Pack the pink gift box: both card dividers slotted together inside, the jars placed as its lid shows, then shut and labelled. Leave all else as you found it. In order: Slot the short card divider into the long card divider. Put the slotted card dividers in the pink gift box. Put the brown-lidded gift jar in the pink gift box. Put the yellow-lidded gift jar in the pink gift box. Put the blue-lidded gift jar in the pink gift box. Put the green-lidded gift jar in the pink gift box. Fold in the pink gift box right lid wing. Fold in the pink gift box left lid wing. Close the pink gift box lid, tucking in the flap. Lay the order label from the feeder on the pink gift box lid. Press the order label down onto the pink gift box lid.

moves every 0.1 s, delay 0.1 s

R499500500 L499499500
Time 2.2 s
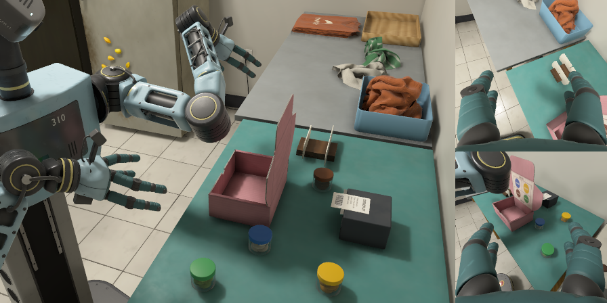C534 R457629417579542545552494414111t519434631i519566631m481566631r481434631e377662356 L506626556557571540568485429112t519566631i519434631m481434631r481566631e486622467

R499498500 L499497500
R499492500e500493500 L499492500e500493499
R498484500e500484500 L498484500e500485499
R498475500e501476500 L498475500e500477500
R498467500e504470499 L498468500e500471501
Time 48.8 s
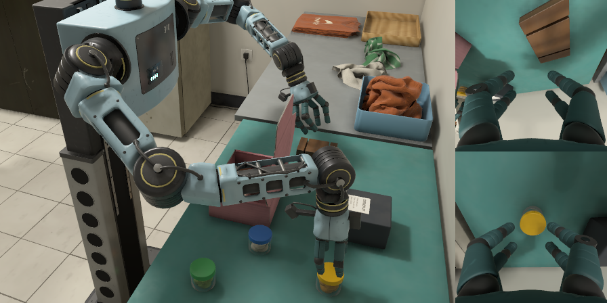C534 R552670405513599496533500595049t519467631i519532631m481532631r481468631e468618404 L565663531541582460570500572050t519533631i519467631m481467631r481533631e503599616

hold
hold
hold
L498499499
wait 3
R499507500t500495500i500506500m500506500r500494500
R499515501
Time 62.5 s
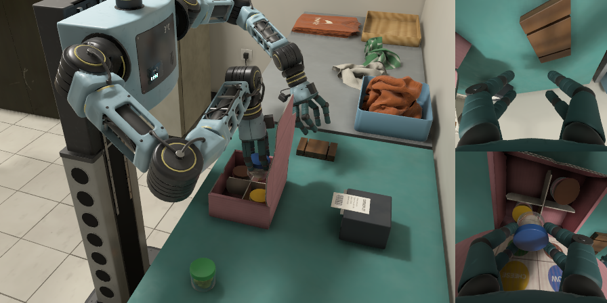C534 R521658480519598496519500598037t519473630i519527631m481528631r481471631e479618417 L565664531541582460569500572050t519533631i519467631m481467631r481533631e503599616

R516505529500512498500
hold
hold
hold
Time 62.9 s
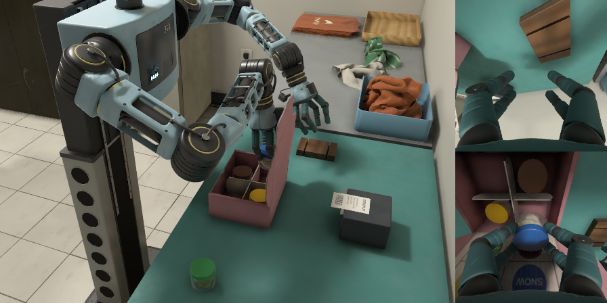C534 R526659490519598493532501595037t519473630i519527631m481528631r481471631e482619425 L565664531541582460570500572050t519533631i519467631m481467631r481533631e503599616

hold
R499500500
R499502500
R500512499
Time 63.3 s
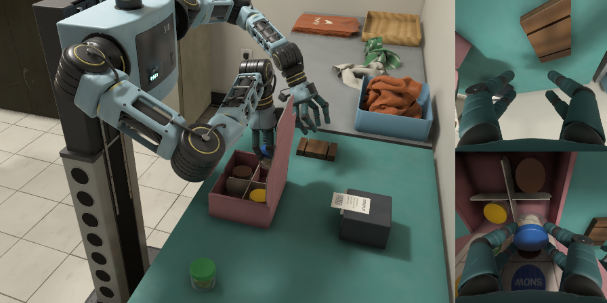C534 R526660490520598493533500595037t519473630i519527631m481528631r481471631e482619426 L564664531541582460570500572050t519533631i519467631m481467631r481533631e503599616

R500523499
R500535499
R499542499
R499542499
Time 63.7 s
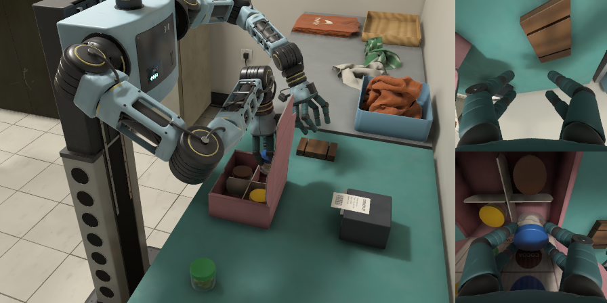C534 R527667490520598493533500595037t519473630i519527631m481528631r481471631e481622426 L564664531541582460570500572050t519533631i519467631m481467631r481533631e503599616

R499537499
R499529499
R498521499
R498513499
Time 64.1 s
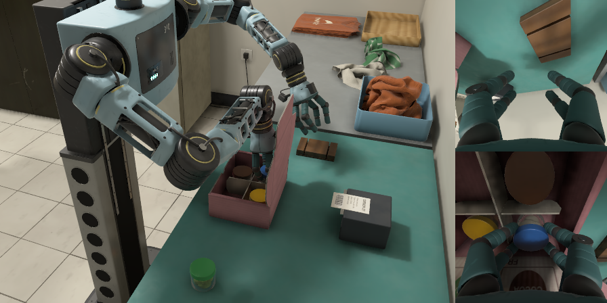C534 R527679490520598493533500595037t519473630i519526631m481528631r481471631e479626427 L564664531541582460570500572050t519533631i519467631m481467631r481533631e503599616

hold
hold
hold
hold
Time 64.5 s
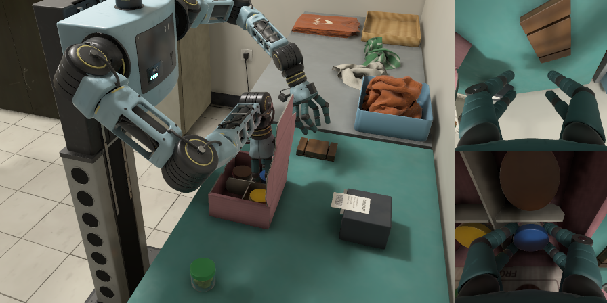C534 R527681490520598493533500595037t519473630i519527631m481528631r481471631e478626427 L564664531541582460570500572050t519533631i519467631m481467631r481533631e503599616

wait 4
R499499499t500504500i500493499m500492499r500508499
R499498499t500499500i500499500m500499500r500499500
Rt500498500i500502500m500502500r500498500
R499496499t500496500i500504500m500504500r500496500
R498489499i500504500
